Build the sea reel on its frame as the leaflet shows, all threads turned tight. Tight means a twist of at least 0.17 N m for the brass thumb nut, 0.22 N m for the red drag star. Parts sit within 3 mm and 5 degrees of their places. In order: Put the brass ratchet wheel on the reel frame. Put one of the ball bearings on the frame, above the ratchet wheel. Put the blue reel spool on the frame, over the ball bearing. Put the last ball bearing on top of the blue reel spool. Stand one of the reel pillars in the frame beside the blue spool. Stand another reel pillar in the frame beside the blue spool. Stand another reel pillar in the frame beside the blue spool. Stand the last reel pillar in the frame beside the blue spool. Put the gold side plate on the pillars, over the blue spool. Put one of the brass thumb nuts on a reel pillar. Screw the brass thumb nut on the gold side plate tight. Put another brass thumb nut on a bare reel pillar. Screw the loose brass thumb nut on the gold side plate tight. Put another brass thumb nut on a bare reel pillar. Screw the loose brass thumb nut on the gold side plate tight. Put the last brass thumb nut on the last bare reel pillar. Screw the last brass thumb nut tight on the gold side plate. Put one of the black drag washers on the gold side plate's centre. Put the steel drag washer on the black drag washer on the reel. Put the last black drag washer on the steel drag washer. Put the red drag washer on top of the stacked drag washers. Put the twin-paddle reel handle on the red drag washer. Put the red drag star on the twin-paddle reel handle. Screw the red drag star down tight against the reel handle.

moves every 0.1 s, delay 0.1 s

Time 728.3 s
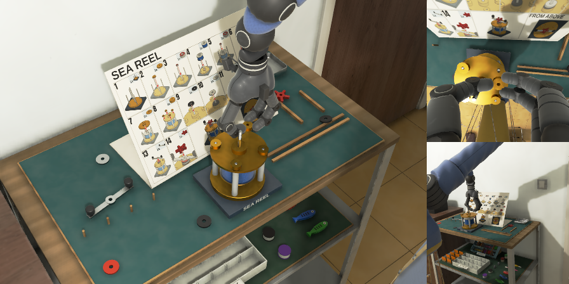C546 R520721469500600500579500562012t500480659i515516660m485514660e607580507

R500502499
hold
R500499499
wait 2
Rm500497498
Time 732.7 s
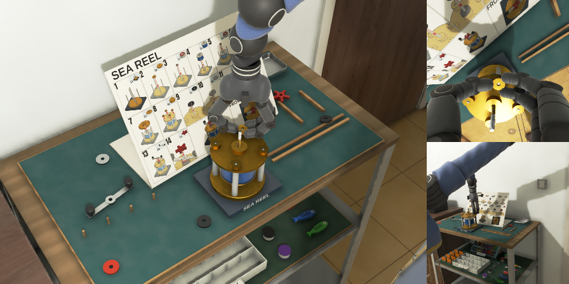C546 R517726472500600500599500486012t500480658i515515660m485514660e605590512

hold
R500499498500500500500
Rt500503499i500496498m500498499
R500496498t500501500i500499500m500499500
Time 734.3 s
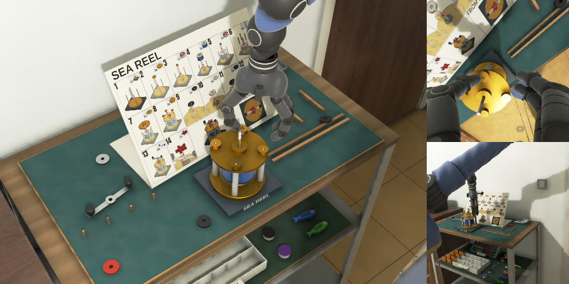C546 R525720473499600500599501484073t500451677i515547678m485547678e617587514

R521502504
R524501495t500506498e515499503
R523500487
R513499478t500503500
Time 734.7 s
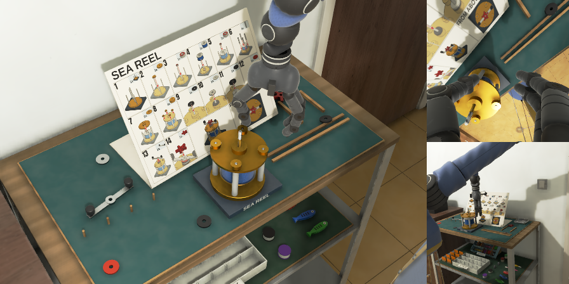C546 R533721475499600500599501483072t500452676i515547678m485547678e623587515

R499499473t500499501
R485500479
R477500489t500498501
R477499499e482501496
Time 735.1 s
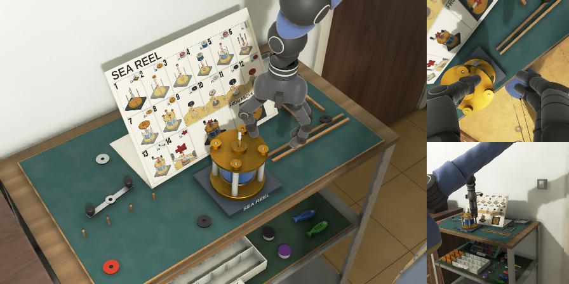C546 R532722465500600500599500483071t500453676i515547678m485547678e615587513

R480498506e489500497
R486498513t500496501
R493499519
R503500521t500497501
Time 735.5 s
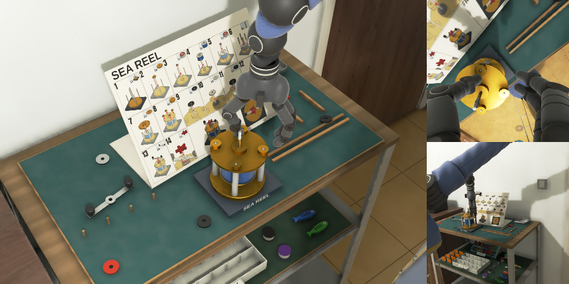C546 R524721468500600500599500484072t500452676i515547678m485547678e613587512

R511501518
R517500510t500502500
R521499502t500504500
R524498494t500507499e518499503
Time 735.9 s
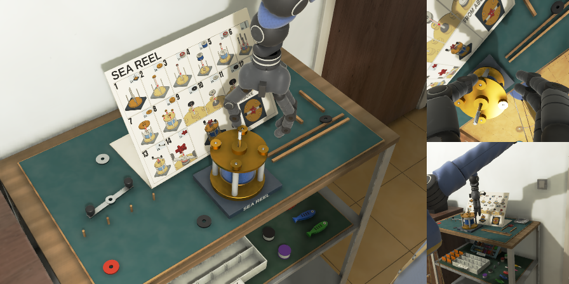C546 R529722475499600500599501483079t500445677i515547678m485547678e620588515

R524499487t500509499e514498502
R514500477t500509499
R500499473t500503500
R486499479t500499500
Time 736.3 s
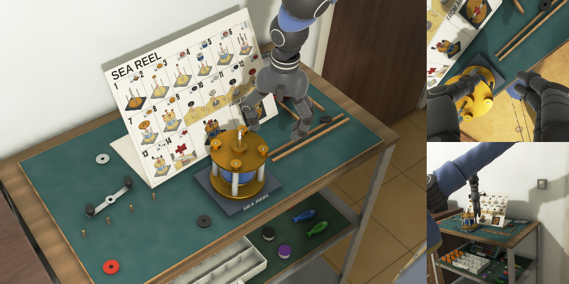C546 R536722470499600500599501483071t500453676i515547678m485547678e623587515

R477499489
R477500499
R481499506e489502498
R487498513t500497501e498502500
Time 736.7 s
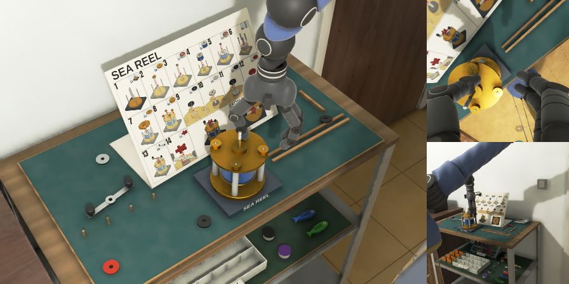C546 R527722466500600500599500484069t500455676i515547678m485547678e612586512

R493498519t500496501e505503503
R502500521e512505506
R511501518e516504506
R517500510
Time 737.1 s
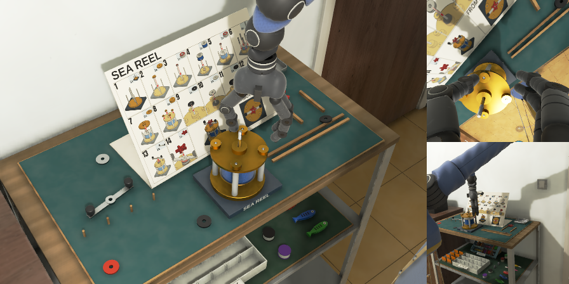C546 R525722473500600500599500484076t500448677i515547678m485547678e616587513

R521498502t500505500
R524498494t500506500
R524499487t500508500
R514500477t500508500
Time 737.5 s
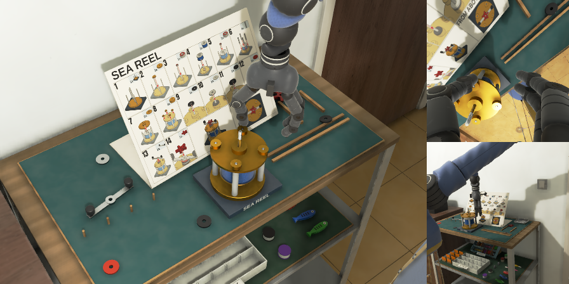C546 R534721474499600500598501482076t500448677i515547678m485547678e624587515

R501500472
R486499479t500500499e479497494
R478500489t500498500
R477499499
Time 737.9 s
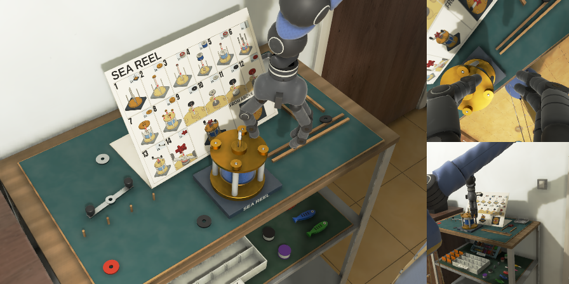C546 R532722465500600501599500483070t500454676i515547678m485547678e615586512

R481499506
R487498513t500497500
R493499518t500496500
R502500521t500497500
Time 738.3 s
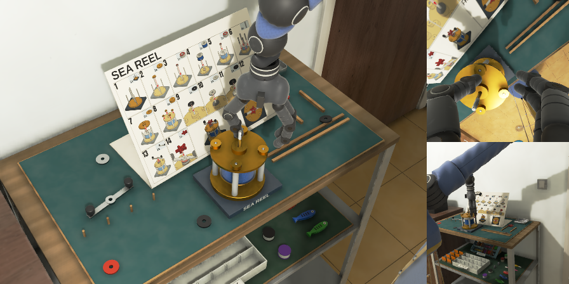C546 R525721468500600500599500484072t500452677i515547678m485547678e612587513

R510500518e515502505
R516499511t500502500e517500504
R520499503t500505500e518501504
R524499495t500506500
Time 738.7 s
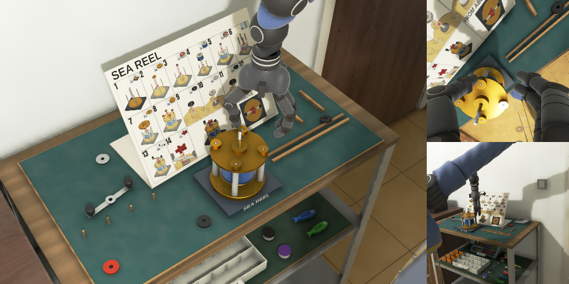C546 R528722475500600500599500483078t500446677i515547678m485547678e619587514

R525499487t500508500
R516500477t500508500
R503500472
R497499480t500501500
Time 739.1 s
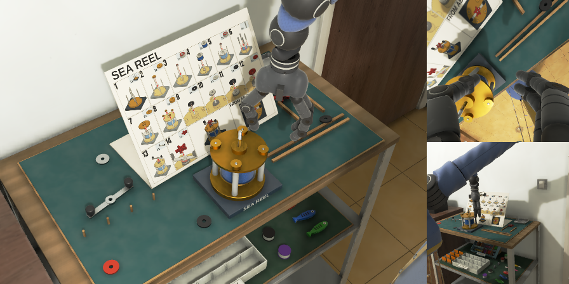C546 R536722469499600500599501483070t500454677i515547678m485547678e621587514

Rt500498500
hold
hold
hold
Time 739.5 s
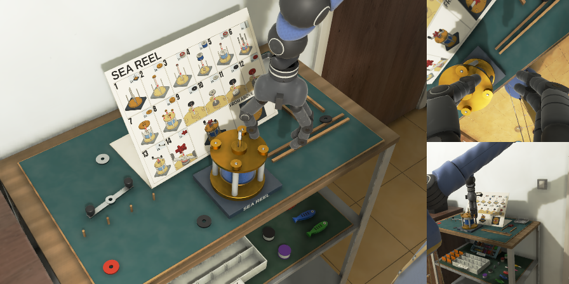C546 R535722466500600500599500483071t500453677i515547678m485547678e620587514

hold
R488499495e489499497
R477500494
R475500498
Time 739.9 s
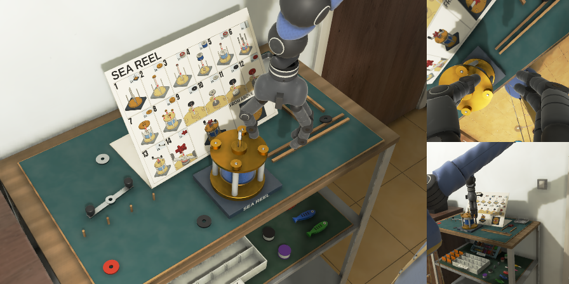C546 R532722465500600500599500483072t500452677i515547678m485547678e615586512

R479499504
R486498512
R492498517t500497500
R500499519
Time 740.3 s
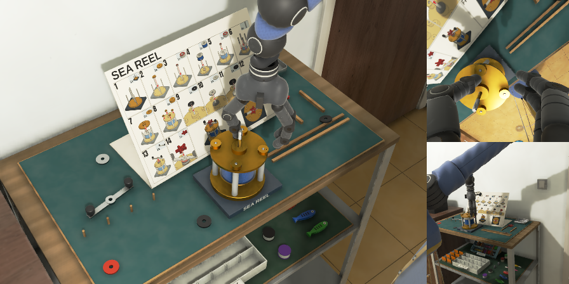C546 R524722468500600500599500484072t500452677i515547678m485547678e612587512

R506499518e513501504
R508498515t500502500
R506496510
R503496504t500502500
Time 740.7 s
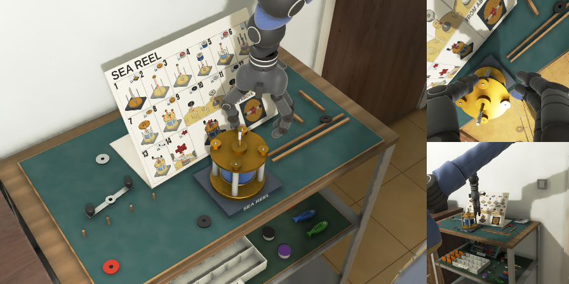C546 R526722475500600500599500484074t500450677i515547678m485547678e616587513

hold
hold
hold
R499496498t500504495i500496494m500495494
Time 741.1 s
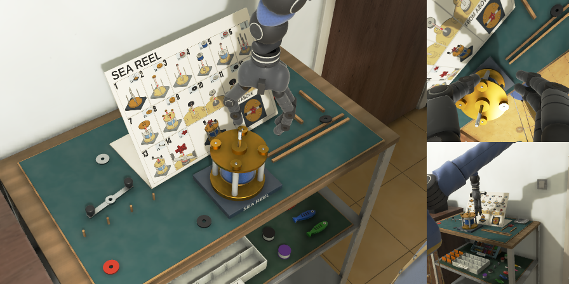C546 R526721476500600500599500483072t500452677i515547678m485547678e617587514

R497493498t500509489i500488482m500488482
R493493496t500512484i500488484m500488484
R489495493t500511487i500490489m500490489
R485499492500497500500t500507492i500490496m500490496
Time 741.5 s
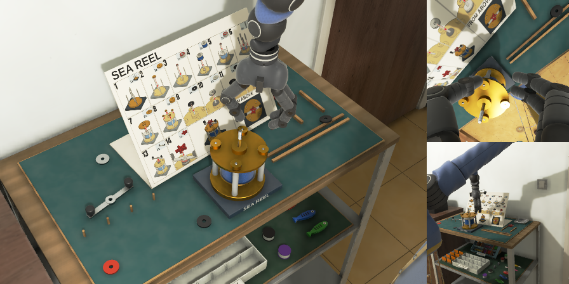C546 R525720476500600500599500483051t500461666i515535663m485535663e616586513

R484502492500494500500t500504497i500490499m500491499
R486505493500489500500t500503499i500495500m500495500
R488507494500484500500t500505500i500495500m500495500e485501496
R493509496501480500500t500506500
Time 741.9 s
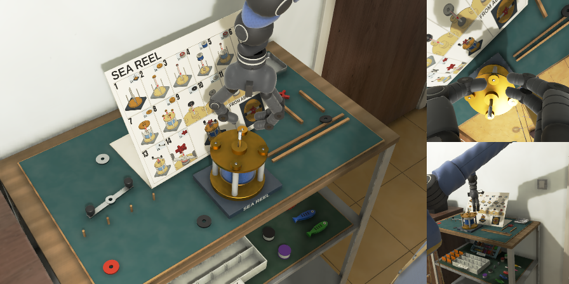C546 R518721473500600500600500496033t500469658i515525660m485525660e607586511

R497509497501477500500t500505500m500497500
R500508498500475500500t500504500
R500506498500474500500t500499500
R500504498500475500500t500500499i500498499m500498499e498499499
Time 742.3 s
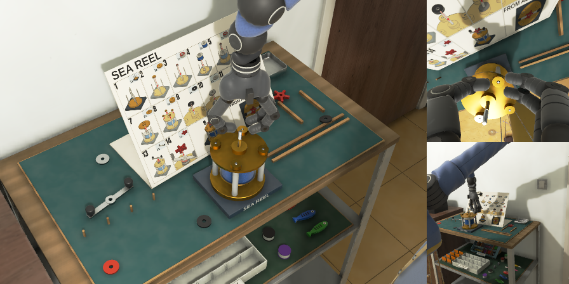C546 R517725473501600500595499530024t500475658i515522660m485522660e604586510

R500503498500476500500t500502500i500499500m500499500e498498498
R500501498500478500500t500502500
R500500498500482500500t500504499i500498499m500498499
R500499499500487500500t500501500i500501500m500501500
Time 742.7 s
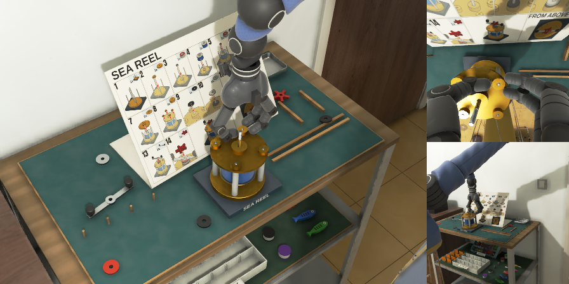C546 R517727472501600500579499561022t500476658i515521660m485521660e603585509

R500499499500491500500
Ri500501501
Rt500500501
hold
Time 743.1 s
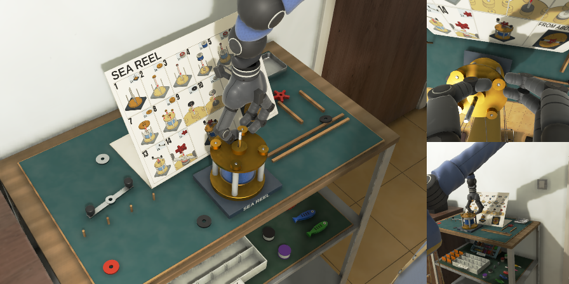C546 R517727472501600500572500569022t500477659i515522660m485522660e603585508

hold
Rt500505500i500495500m500495500
R500499499
Rt500505500i500495500
Rt500498500i500495500m500495500
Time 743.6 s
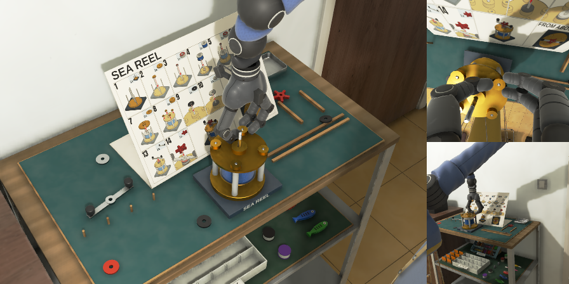C546 R517727472501600500572500569015t500480659i515518660m485518660e603585508

Ri500498500m500499500
Rt500505497i500496498m500496498
Rt500513493i500492495m500493496
R500499498500502500500t500517490i500488493m500489494
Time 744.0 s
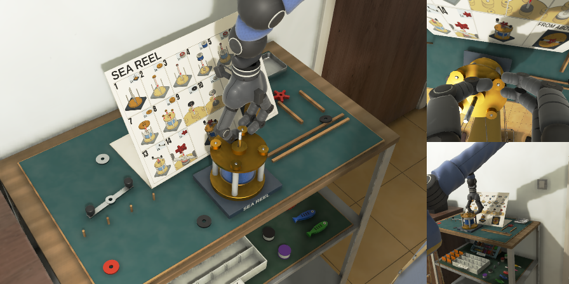C546 R517727472501600500572500569012t500481658i515515660m485515659e603585508

R500499498500514500500e502503503
R501499499500526501500t500516492i500488494m500488494
R501498499500532501500t500515492i500488494
R501498499500534500500e501508505
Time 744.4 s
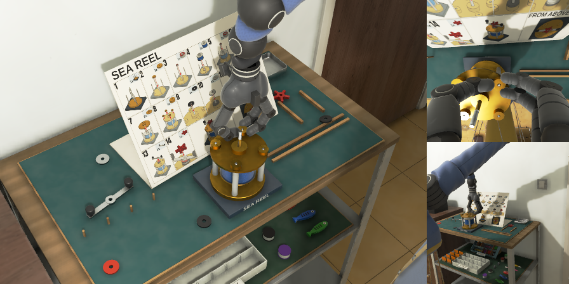C546 R517727472500600500590500543010t500482658i515514659m485514659e604587510

R501499499500534500500
R501499499501534500500
R501499499500534500500
R501499498500532500500e501508505
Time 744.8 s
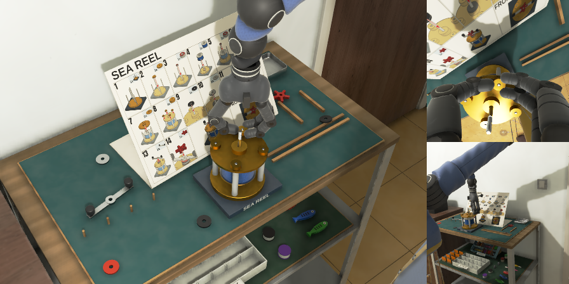C546 R516727473500600500600500501009t500482658i515514659m485515659e604589511

R501499498500521500500
hold
hold
hold
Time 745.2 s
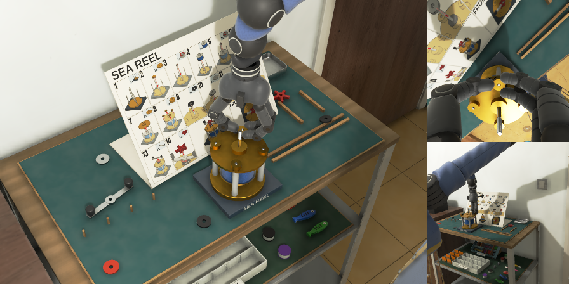C546 R516727473500600500597500477009t500482658i515513659m485515659e605591512

R501499498500507500500
R501499498500513500500
R501499498500515500500
R501499498500514500500
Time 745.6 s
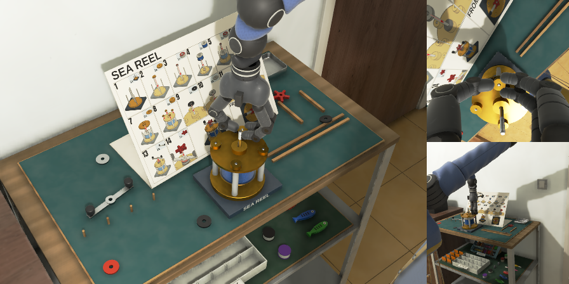C546 R517727473500600500593500464009t500482658i515513659m485515659e605592513

R501499498500509500500
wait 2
R501498498t500512494i500492496m500490495
Rt500504498i500497499m500496499
R500498498t500499500i500501500m500501500
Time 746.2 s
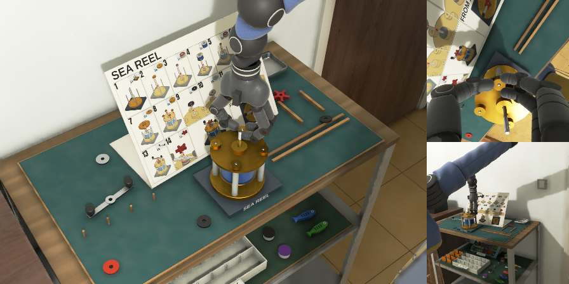C546 R517727473500600500590500457010t500482658i515513659m485516660e606593514

R500497498t500498500i500502500m500502500
R500491498t500497499i500503499m500503499
R500482497501501500500t500496499i500504499m500503499e504490495
R499470495501502500500t500489500i500515499m500511500e507482492
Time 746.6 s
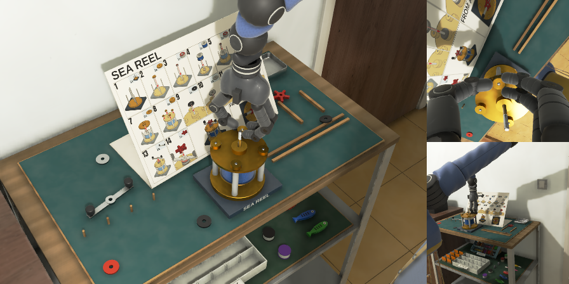C546 R517724473500600500590500456017t500478658i515516659m485519659e607590513

R498462492500504500500t500489501i500515501m500512501e507481491
R493461485500509500500m500510501e501482490
R488469476500514499500e491487489
R482483465500521499500e476495489
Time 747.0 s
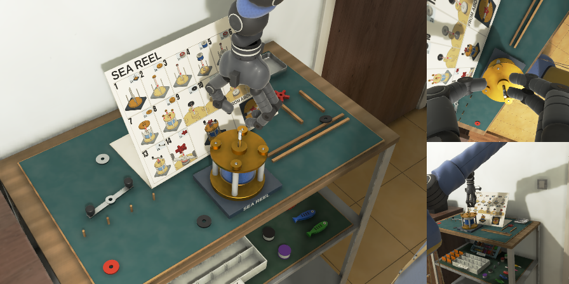C546 R514709467500600500584500445040t500467658i515531660m485530660e607582508

R478497457500527500500e466503489
R477506453500529500500e461508489
R477511453499530500500e459513489
R478515455499529500500e458516490
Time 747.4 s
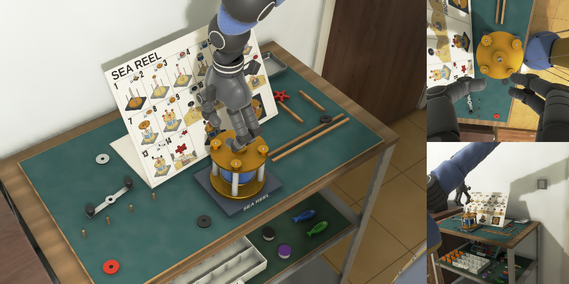C546 R504710449500600500554500416042t500467658i515531660m485531660e590584502

R480522458500527501500e458521491
R484532465500522501500e461527493
R487541473499517501500e466533497
R491547482499511501500e471536501
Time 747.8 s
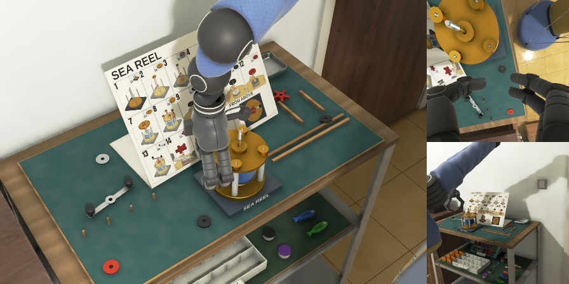C546 R497721435501600501526501403042t500467658i515531660m485531660e576590498

R495549488500507500500e475537503
R498547492500504500500e480535503
R499542495500502501500e485531503
R500532498
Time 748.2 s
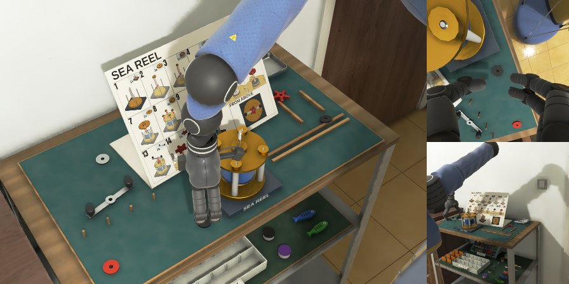C546 R495744430501600500515500401042t500467658i515531660m485531660e562608498

R501523499
R500515499
R500510499
R500506499
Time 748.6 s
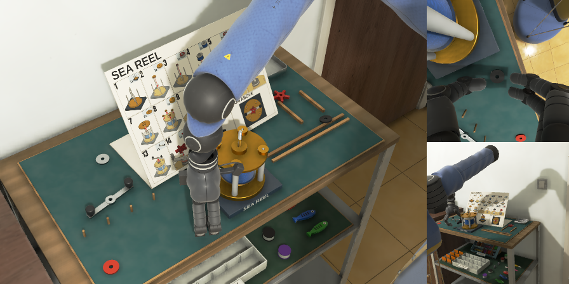C546 R495752430500600500515500401042t500467658i515531660m485531660e560613499

R500503498
R500501498
hold
hold
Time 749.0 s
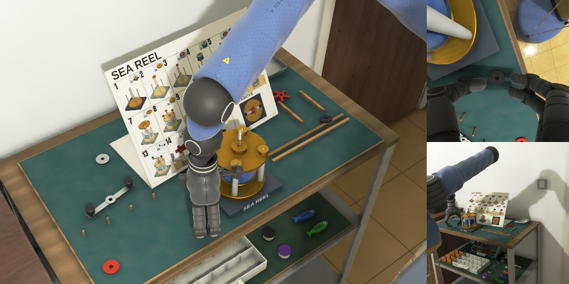C546 R495753430500600500515500401042t500467658i515531660m485531660e560615499

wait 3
R501500499
R501503499
R501504499
R501505499
R501505499
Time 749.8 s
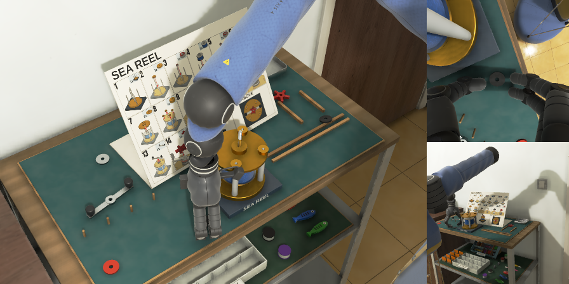C546 R495755431500600500515500401042t500467658i515531660m485531660e559616499

R500505499
R500504499
R500505499
R500504498
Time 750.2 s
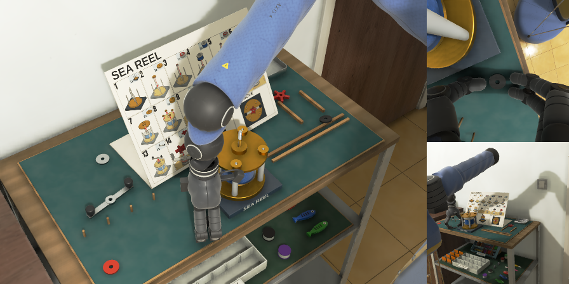C546 R495757431500600500515500401042t500467658i515531660m485531660e559618500

R500499499
Ri500501501m500501501
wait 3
Rm500501500
Rt500503500i500499500m500499500
R500499498t500506500i500495500m500495500
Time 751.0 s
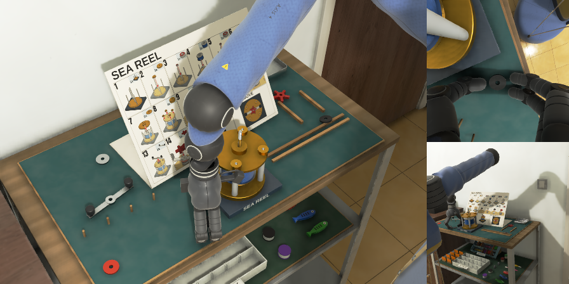C546 R495758431500600500516500401041t500467658i515531660m485531660e559618500

hold
Rt500504500i500495500m500495500
Rt500502500i500495500m500495500
Rt500502500i500495500m500495500
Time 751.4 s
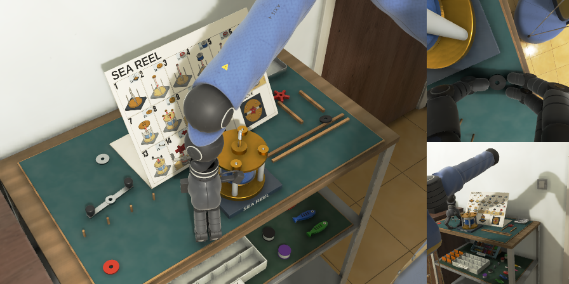C546 R495758431500600500516500401029t500473659i515525660m485525660e559618500

Rt500502500i500495500m500495500
Rt500503500i500495500m500495500
Rt500504500i500495500m500495500
Rt500499500i500500501m500495500
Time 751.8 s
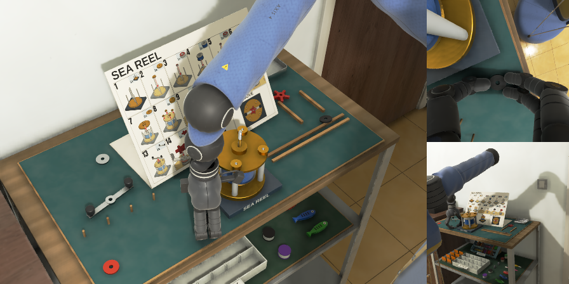C546 R495758431500600500515500401022t500475659i515521660m485520660e559618500

Rt500500499i500499500m500499500
Rt500502499i500498499m500499499
Rt500503499
R500494499t500504499i500497499m500499499
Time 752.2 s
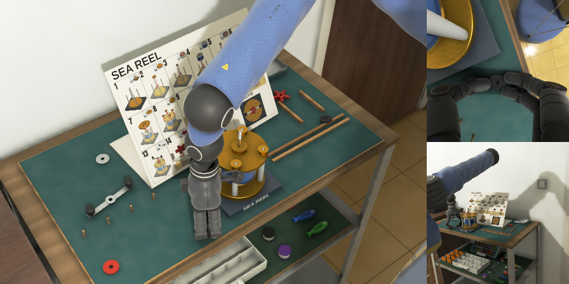C546 R495758431500600500515500401022t500475659i515521661m485518660e559618500

R500486499
R500474499m500498499
R500463498
R501454499500501499500i500496498e514470498
